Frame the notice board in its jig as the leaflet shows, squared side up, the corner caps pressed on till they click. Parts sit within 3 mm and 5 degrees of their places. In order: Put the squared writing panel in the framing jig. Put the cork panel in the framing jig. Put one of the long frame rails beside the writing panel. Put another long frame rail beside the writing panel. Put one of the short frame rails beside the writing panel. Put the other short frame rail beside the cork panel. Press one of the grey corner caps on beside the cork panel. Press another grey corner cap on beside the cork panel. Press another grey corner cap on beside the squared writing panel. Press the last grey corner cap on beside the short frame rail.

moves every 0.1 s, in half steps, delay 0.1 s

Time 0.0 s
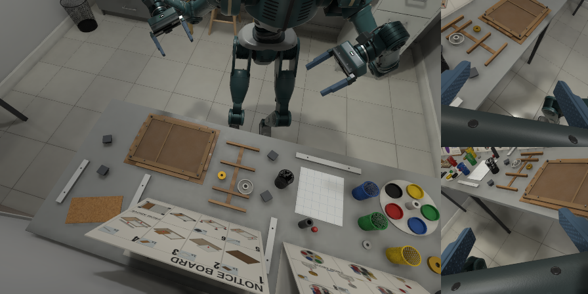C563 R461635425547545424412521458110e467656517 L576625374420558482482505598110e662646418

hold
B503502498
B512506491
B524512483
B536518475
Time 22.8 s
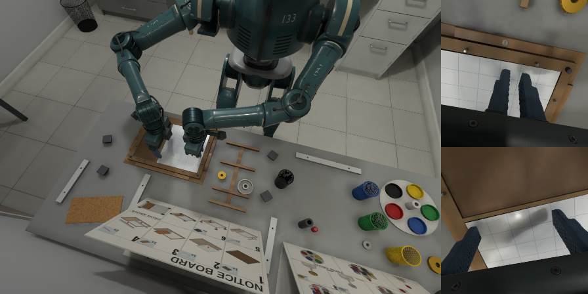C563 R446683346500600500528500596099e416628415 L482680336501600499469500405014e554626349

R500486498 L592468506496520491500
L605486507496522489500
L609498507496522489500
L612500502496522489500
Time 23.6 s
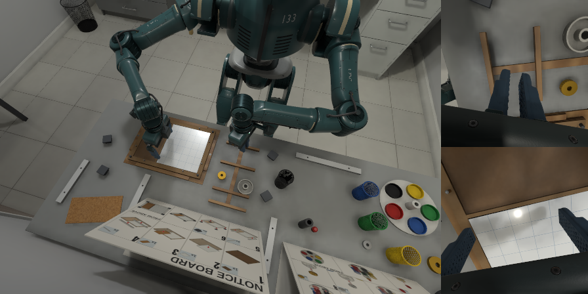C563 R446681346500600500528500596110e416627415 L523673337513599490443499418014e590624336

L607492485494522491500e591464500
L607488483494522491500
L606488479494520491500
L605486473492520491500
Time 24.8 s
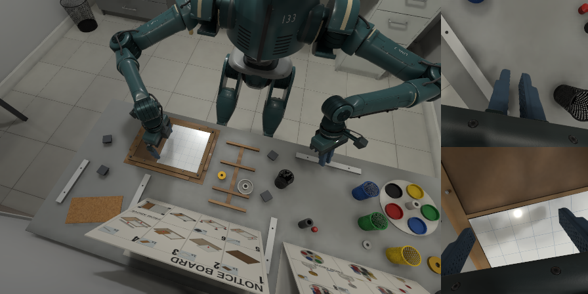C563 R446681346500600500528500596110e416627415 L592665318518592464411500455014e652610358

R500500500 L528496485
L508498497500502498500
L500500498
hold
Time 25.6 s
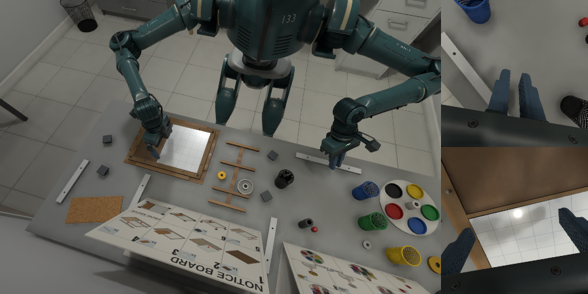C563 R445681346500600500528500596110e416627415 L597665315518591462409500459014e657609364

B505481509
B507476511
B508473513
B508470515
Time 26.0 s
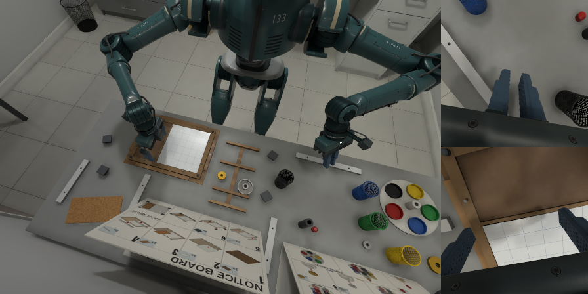C563 R440681343500600500526500597110e408627411 L593665317519591462410500456014e651609367

B509468516
B510466517
B510465518
B510464518
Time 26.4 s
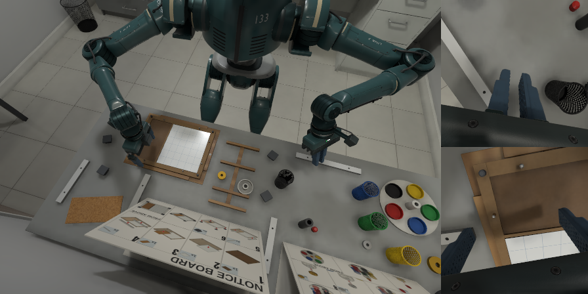C563 R429681337500600500520500598110e395627405 L583665319521591463413500451014e640609372

B510464517
B509466516
B508469516
B508473514
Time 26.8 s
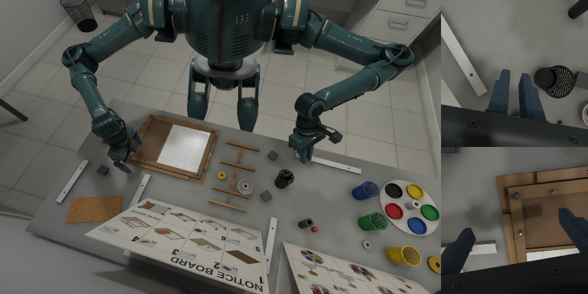C563 R418681331500600500515500599110e381627397 L573665321523591464415500447014e627609377

B507477512
B505481510
B504485507
B503490505
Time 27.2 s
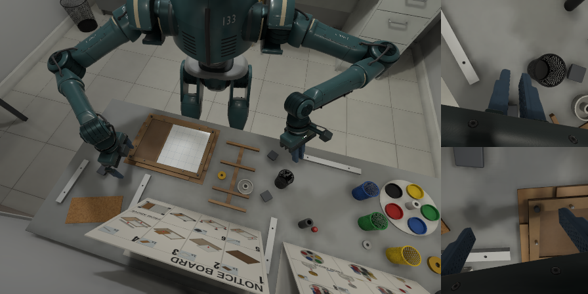C563 R412681327500600500512500599110e372627390 L567665322524591465417500444014e619609380

B501495502
hold
hold
hold
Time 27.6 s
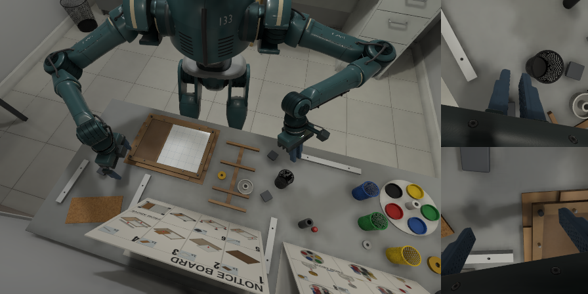C563 R411681326500600500511500599110e369627389 L566665323524591465418500443014e616609381

hold
hold
R492486487501498506500
R478476469502496510500
R464478448501494516500
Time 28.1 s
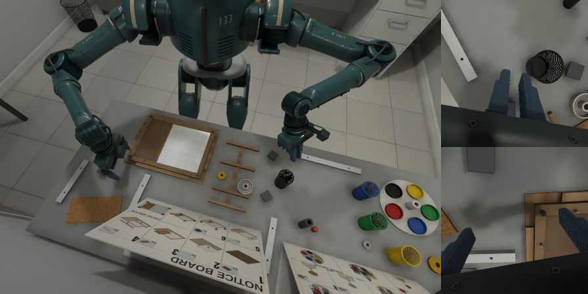C563 R410679324497600500510500599110e370626388 L566665323524591465418500443014e616609381

R453488431502492520500
R447494422502492522500
R445498421500492524500
R443500419500492524500
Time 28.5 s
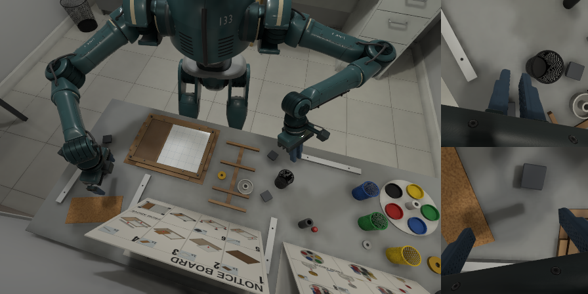C563 R399677309483599501505499600110e376624378 L566665323524591465418500443014e616609381

R442500417500490524500
R443502419498490525500
R447504422496492523500
R458512438497494519500
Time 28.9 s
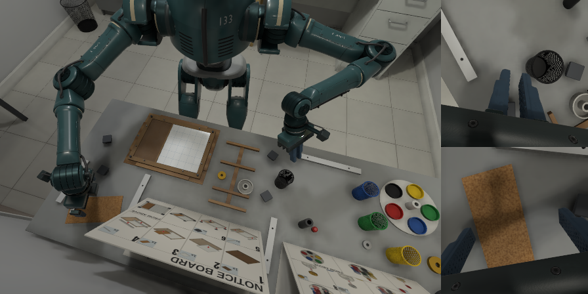C563 R387677291466594500498499600110e389621366 L566665323524591465418500443014e616609381

R470516457499494514500
R484510479497496509500
R495504493
hold
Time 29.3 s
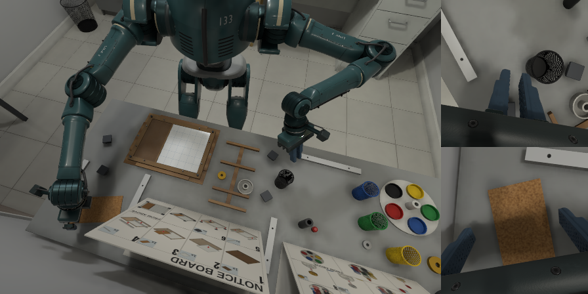C563 R382679283458591498495500600110e400621359 L566665323524591465418500443014e616609381

hold
R496516503500500500492
R495532507
R496544509500502500500
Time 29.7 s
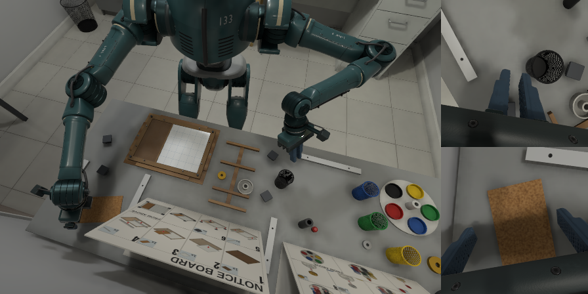C563 R382680284458591498495500600106e400621359 L566665323524591465418500443014e616609381

R495544505
R498540502
R500530502
R500518502
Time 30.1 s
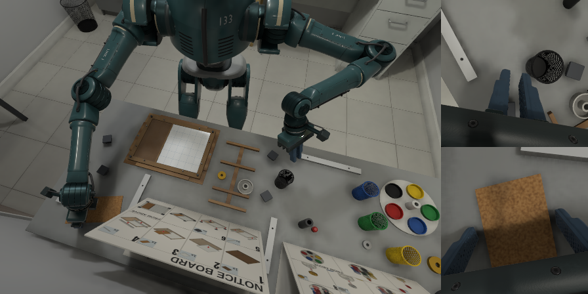C563 R381691285458591498496500600102e401626360 L566665323524591465418500443014e616609381

hold
hold
R498506500500500500460
R498506500500500500460
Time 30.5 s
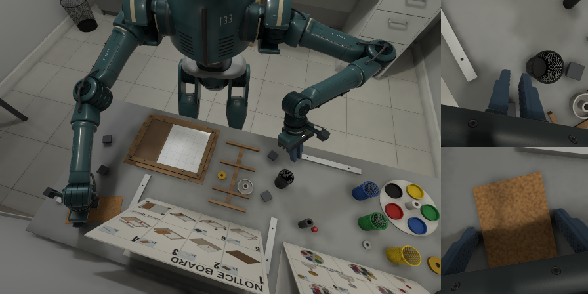C563 R381691285458591498496500600102e402626360 L566665323524591465418500443014e616609381

R498506500500500500460
R500506500500500500460
R500506498500500500490
R500506500500500500490
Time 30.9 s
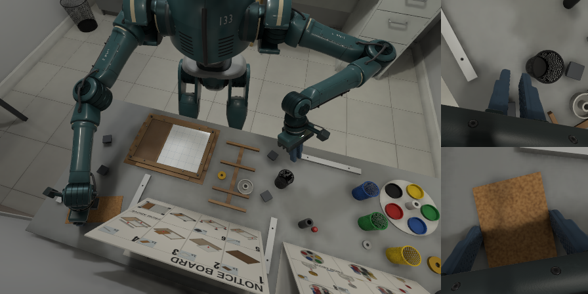C563 R381691285458591498496500600089e402626360 L566665323524591465418500443014e616609381

R500506500500500500490
hold
hold
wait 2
R500486500500498500500
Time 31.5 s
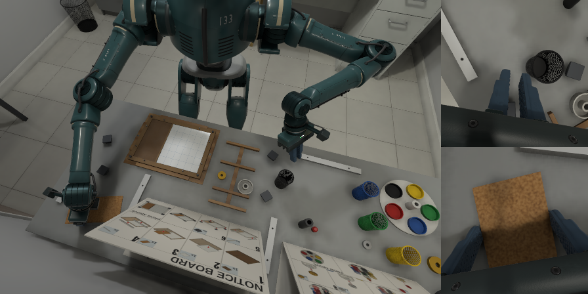C563 R381691285458591498496500600089e402626360 L566665323524591465418500443014e616609381

R502464502500494500500
R510444512500484500500
R523440528500474500500
R534454545500470500500
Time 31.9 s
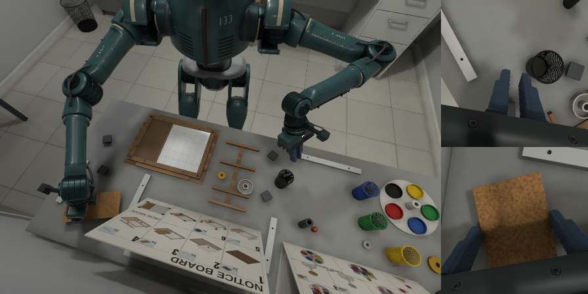C563 R383683287458590494487500599089e395624362 L566665323524591465418500443014e616609381

R545472559502468498500
R553490566502468498500
R550500562502472500500
R542510551502476500500
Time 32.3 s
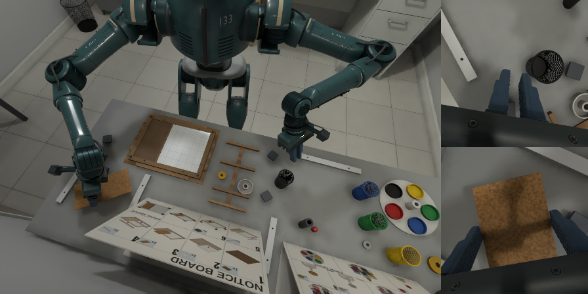C563 R392677300461590483463501593089e380622374 L566665323524591465418500443014e616609381

R529514535502482500500
R515510518502490500500
R505504505
hold
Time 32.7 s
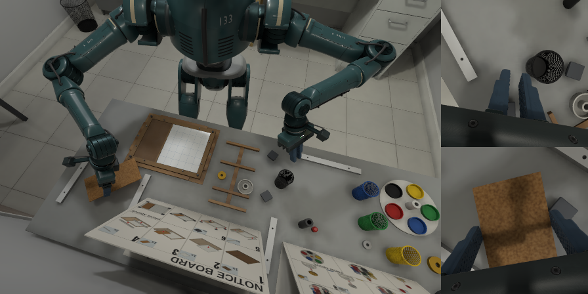C563 R397679306462591480453500588089e375623379 L566665323524591465418500443014e616609381

hold
hold
R500490500e500486500 L500490500e500490500
R500476500e500472500 L500476500e500476500
R500460500e500458500 L500462500e500460500
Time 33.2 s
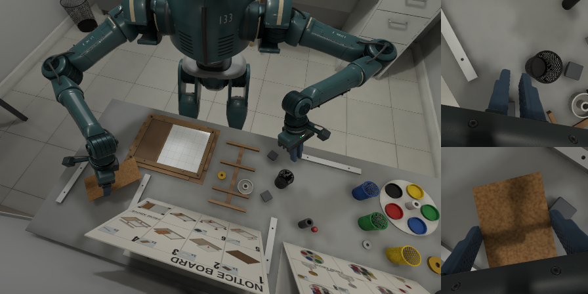C563 R398678306462591480453500588089e375622379 L566663322524591465418500443014e616609381

R500450500e498452500 L500452500e500454500
R500444500e498452500 L500444500e500454500
R500450500e498456500 L500450500e500456500
R500462500e500462500 L500462500e500462500
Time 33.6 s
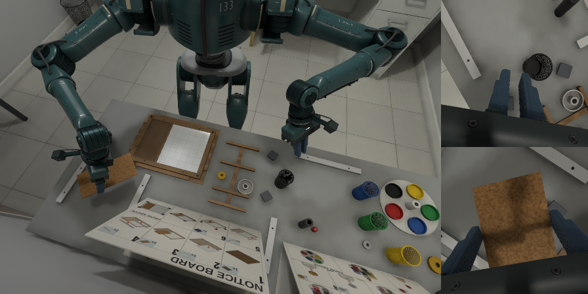C563 R398667306463591480453500588089e375612379 L566652322524591465418500443014e616599381

R500466500e500464500 L500466500e500464500
R500468500e500466500 L500466500e500464500
R500476500e502470500 L500476500e500470500
Le500482500
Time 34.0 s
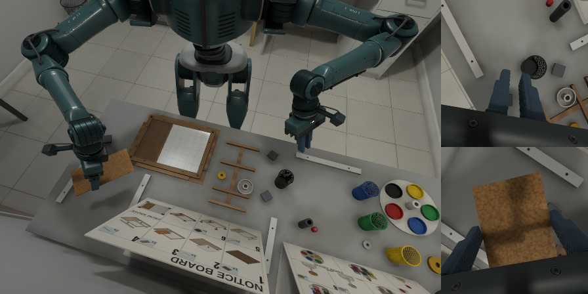C563 R398659306462591480453500588089e375604378 L566644323524591465418500443014e616591381

hold
hold
hold
hold
R513508514500492500500
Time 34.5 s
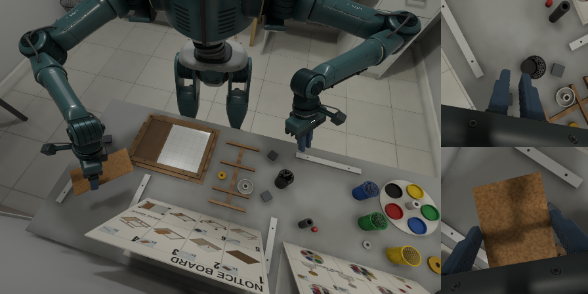C563 R398659306463591480453500588089e375601378 L566644322524591465418500443014e616589381

R526518530500484500500
R535528547500476500500
R543534557500468500500
R548538562500464500500
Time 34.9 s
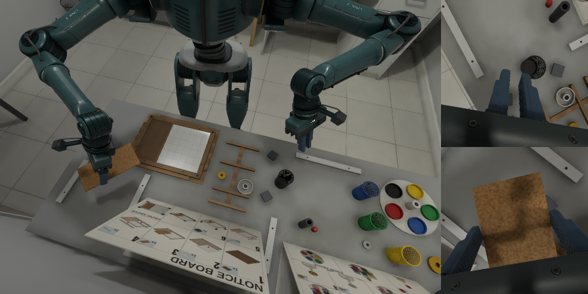C563 R402662312465591476444500583089e373603382 L566644322524591465418500443014e616589381

R550540564500464498500
R550538564500466500500
R553538566502464500500
R553530566502464500500
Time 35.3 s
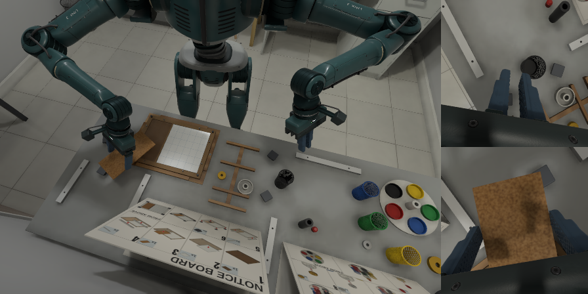C563 R413671326472590467424500565089e369606389 L566644322524591465418500443014e616589381

R551526568500466500500
R550526564500466500500e496508511
R547528559500466500500
R534534543500472500500 L500500500
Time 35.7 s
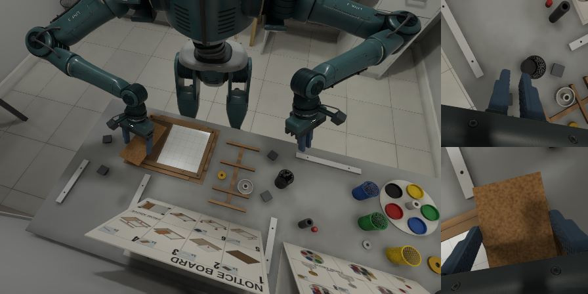C563 R424677341482590461409500542089e368609393 L566644323524591465418500443014e616589381

R521536527502480498500
R508522513502490498500
R503506504500496500500
R500502500
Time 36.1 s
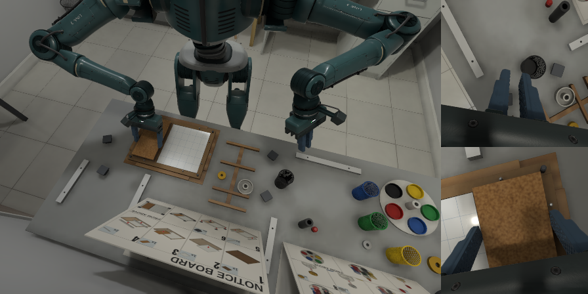C563 R430684348489591459404501527089e368611394 L566644323524591465418500443014e616589381

hold
hold
R500506500
R500512500500502500500
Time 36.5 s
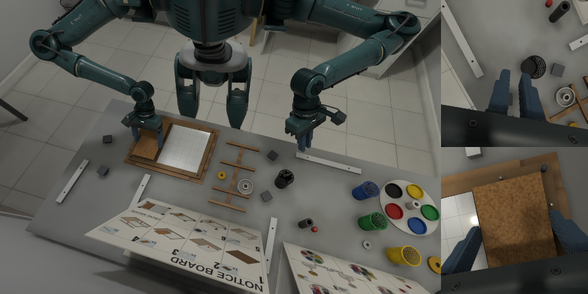C563 R430684348489591459404500526089e368612394 L566644323524591465418500443014e616589381

R500514500
R500514498
R500510500
hold
